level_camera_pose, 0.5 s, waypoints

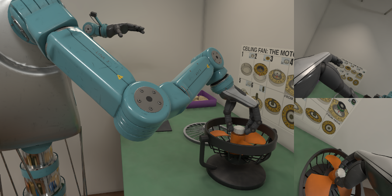R 270 281 583, 0 100 0, 97 0 -25, 27, tips 15 25 124, 24 67 125, 6 67 125. L -69 0 1008, 61 26 -75, -79 19 -58, 96, tips 15 12 123, 21 -106 124, 4 -106 125. Base. Camera 431, -1 30 96, 100 2 0
R568570396500600500597500475027t500500500i500500500m500500500 L483500502561526425421519442096t500500500i500500500m500500500 B500500500

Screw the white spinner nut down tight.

R567570396500600500575500566034t500498500i500504500m500504500
